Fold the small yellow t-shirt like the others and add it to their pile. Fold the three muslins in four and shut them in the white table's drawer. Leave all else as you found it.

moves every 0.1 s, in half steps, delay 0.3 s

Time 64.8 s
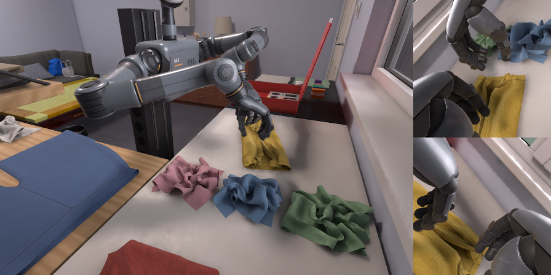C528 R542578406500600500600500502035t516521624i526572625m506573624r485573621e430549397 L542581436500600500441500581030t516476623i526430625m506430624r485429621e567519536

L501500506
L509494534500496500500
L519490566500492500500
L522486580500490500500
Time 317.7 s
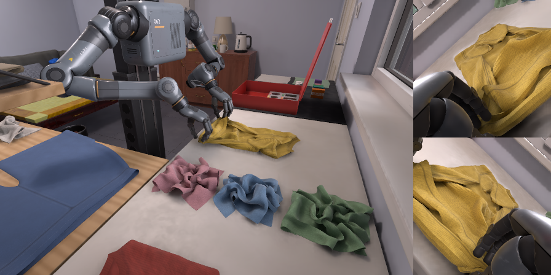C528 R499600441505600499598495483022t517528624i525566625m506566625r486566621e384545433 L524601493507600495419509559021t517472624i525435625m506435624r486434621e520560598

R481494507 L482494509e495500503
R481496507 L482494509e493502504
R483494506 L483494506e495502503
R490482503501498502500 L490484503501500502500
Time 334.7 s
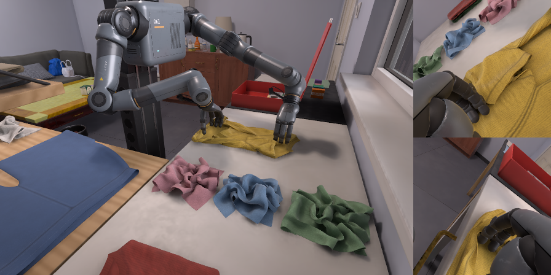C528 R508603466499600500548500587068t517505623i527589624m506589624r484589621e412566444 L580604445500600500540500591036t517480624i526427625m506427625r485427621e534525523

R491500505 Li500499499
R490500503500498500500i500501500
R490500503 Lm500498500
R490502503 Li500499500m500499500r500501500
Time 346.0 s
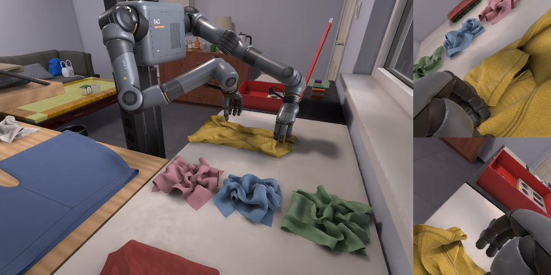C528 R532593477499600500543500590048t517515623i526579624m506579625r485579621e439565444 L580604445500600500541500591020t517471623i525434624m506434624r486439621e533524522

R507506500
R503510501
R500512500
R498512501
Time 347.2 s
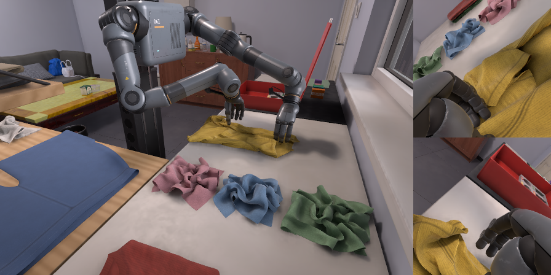C528 R534599477500600500543500590048t517515623i526579624m506579625r485579621e440566445 L580604445500600500541500591020t517471623i525434624m506434624r486439621e533524522

R501512502
R499510503
R495506503
R490502503
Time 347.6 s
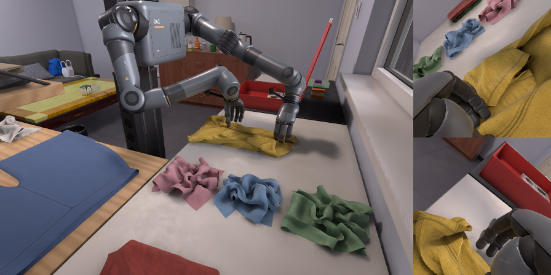C528 R534602478500600500543500590048t517515623i526579624m506579625r485579621e440566445 L580604445500600500541500591020t517471623i525434624m506434624r486439621e533524522

R490500503
R491500505
R491500505
R490500506
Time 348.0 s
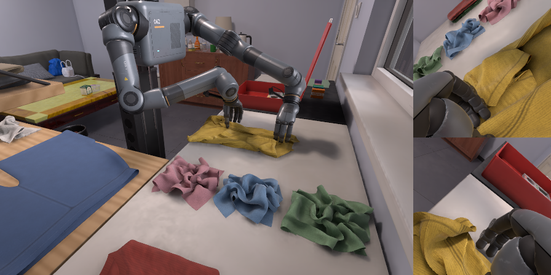C528 R532603479500600500543500590047t517515623i526579624m506579625r485579621e438567446 L580604445500600500541500591020t517471623i525434624m506434624r486439621e533524522

R490500506t500501501
R491502505
R491502505
R491500505
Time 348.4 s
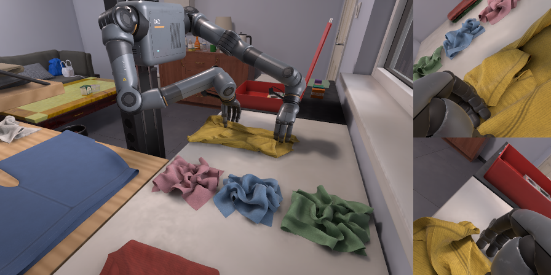C528 R530602480500600500543500590047t517515623i526579624m506579625r485579621e436567446 L580604445500600500541500591020t517471623i525434624m506434624r486439621e533524522

R490500506t501500500
R489502504
R490500503t500500499
R491500505
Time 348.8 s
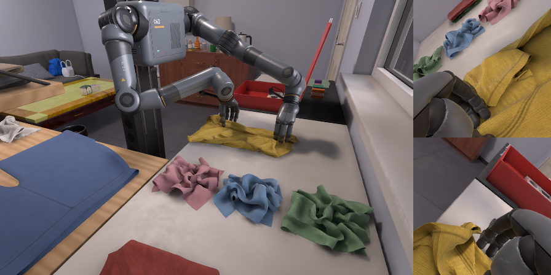C528 R528603481500600500543500590047t517516624i526579624m506579625r485579621e434568446 L580604445500600500541500591020t517471623i525434624m506434624r486439621e533524522

R491500505
R491500505
R491500505
R491502505
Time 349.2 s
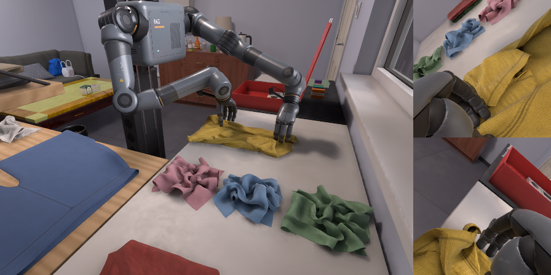C528 R526603482500600500543500590047t517516623i526579624m506579625r485579621e432568446 L580604445500600500541500591020t517471623i525434624m506434624r486439621e533524522

R491502505
R490500506
R490500506
R491500505
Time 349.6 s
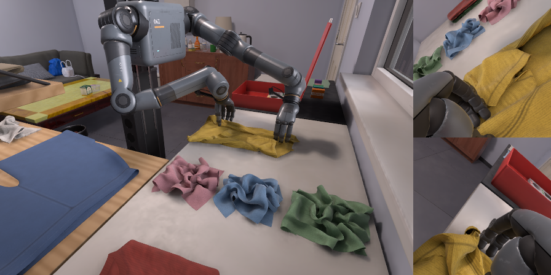C528 R523603483499600500543500590047t517515623i526579624m506579625r485579621e430568447 L580604445500600500541500591020t517471623i525434624m506434624r486439621e533524522

R491500505
R490500503e487504510
R489502504e487504510
R490502506e488504503
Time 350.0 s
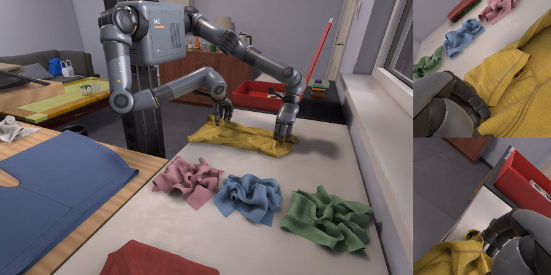C528 R521603485500600500543500590047t517515623i526579624m506579625r485579621e428569447 L580604445500600500541500591020t517471623i525434624m506434624r486439621e533524522

R491500505 Le498500497
R490500503
R490500503
R491500505
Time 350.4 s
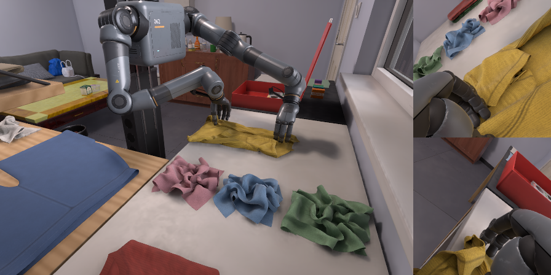C528 R519603486500600500543500590047t517515623i526579624m506579625r485579621e426569448 L580604445500600500541500591020t517471623i525434624m506435624r486439621e533524522

R490500503
R490502503
R491500505
R491500505
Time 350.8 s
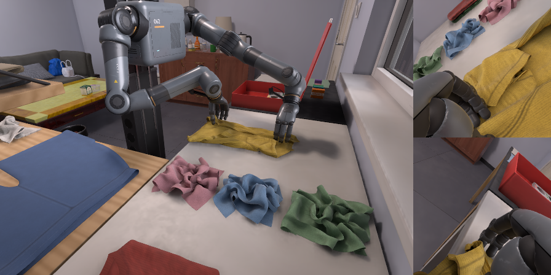C528 R517603487499600500543500590047t517515623i526579624m506579625r485579621e424569448 L580604445500600500541500591020t517471623i525434624m506435624r486439621e533525523

R490500503
R490502503
R490500503
R491500505
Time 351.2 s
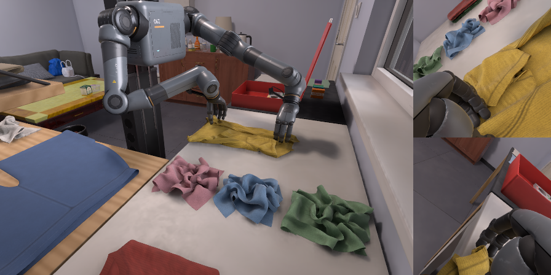C528 R514603488499600500543500590047t517515623i526579624m506579625r485579621e422569449 L580604445500600500541500591020t517471623i525434624m506435624r486439621e533525523

R490500506
R489502504
R490502503
R490500503
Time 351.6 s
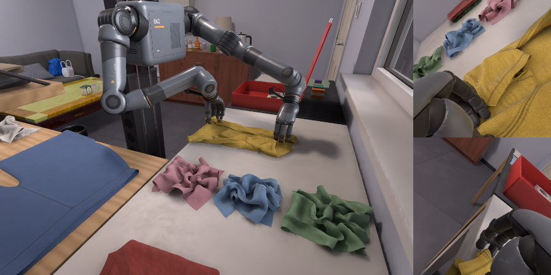C528 R512603489500600500543500590047t517515623i526579624m506579625r485579621e420570449 L580604445500600500541500591020t517471623i525434624m506435624r486439621e533525523

R490500503
R491500505
R491500505
R490500503
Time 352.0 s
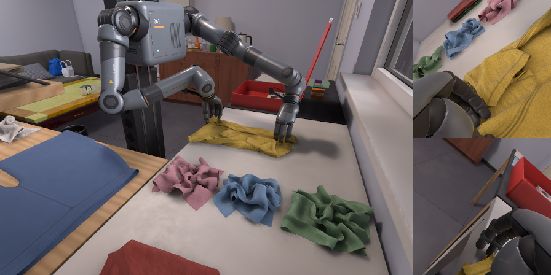C528 R510603490499600500543500590047t517515623i526579624m506579625r485579621e417569449 L580604445500600500541500591020t517471623i525434624m506435624r486439621e533525523

R490500503
R490500503
R491500505
R491500505502500499500
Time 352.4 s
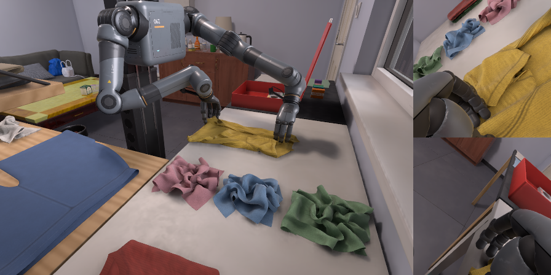C528 R507603491499600500543500590047t517515623i526579624m506579625r485579621e415569449 L580604445500600500541500591020t517471623i525434624m506435624r486439621e533525523

R490502503
R490502503
R491500505
R491500505
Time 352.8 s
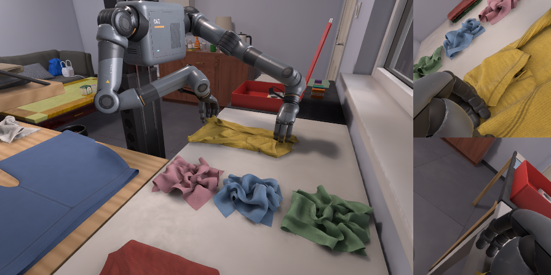C528 R505603492500600500543500590047t517515623i526579624m506579625r485579621e413569450 L580604445500600500541500591020t517471623i525434624m506435624r486439621e533525523

R490500503
R489500504
R490500503
R492500502
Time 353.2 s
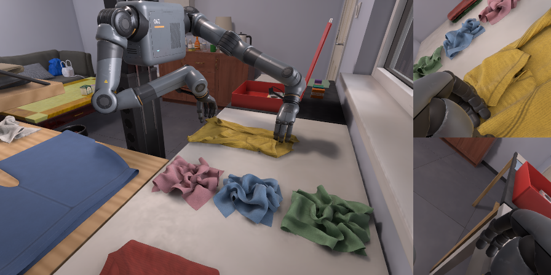C528 R503603493500600500543500590047t517515623i526579624m506579625r485579621e411569450 L580604445500600500541500591020t517471623i525434624m506435624r486439621e533525523

R496496500
R499492498500502500500
R501490497
R500490496e500502504
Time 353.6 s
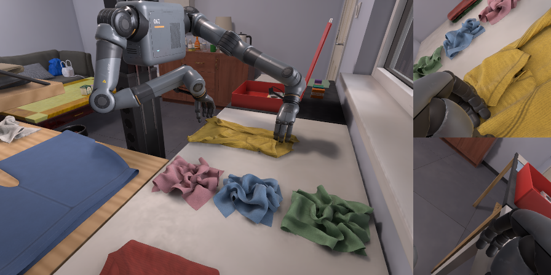C528 R501603493500600500543500590047t517515623i526579624m506579625r485579621e409569450 L580604445500600500541500591020t517471623i525434624m506435624r486439621e533525523

R501490495500502500500
R502490496
R501488497
R501488497
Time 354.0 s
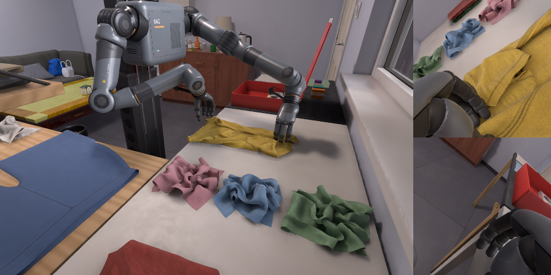C528 R501600493500600500545500589047t517515623i526579624m506579625r485579621e409569451 L580604445500600500540500591020t517471623i525434624m506435624r486439621e533524522

R501490495498502501500
R501490495
R502490496500502500500
R501490497
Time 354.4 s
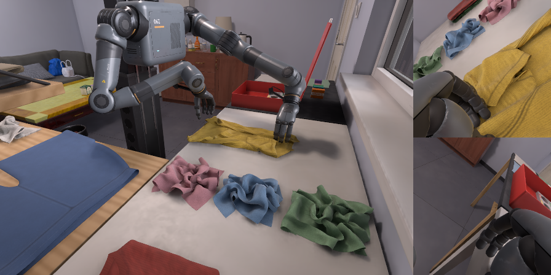C528 R501598492500600500545500589047t517515623i526579624m506579625r485579621e409569450 L580604445500600500541500591020t517471623i525434624m506435624r486439621e533524522

R501490497
R501490497
R501490495500502500500
R501490495
